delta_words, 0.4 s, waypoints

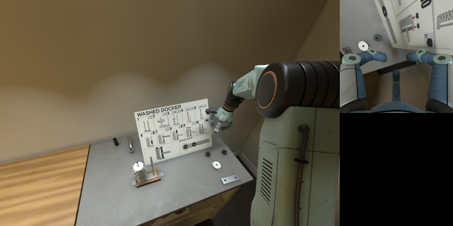R 261 529 509, -14 99 3, 52 5 86, 47, tips 0 -32 133, 28 16 133, -27 15 132. Base. Camera 1534, 0 63 78, 100 0 0

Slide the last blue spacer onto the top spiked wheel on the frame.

R right 59 down 44 away 89 tipnear 2 cw 14 tipleft 2 close 1t500500500i500499500m500499500 B500500500
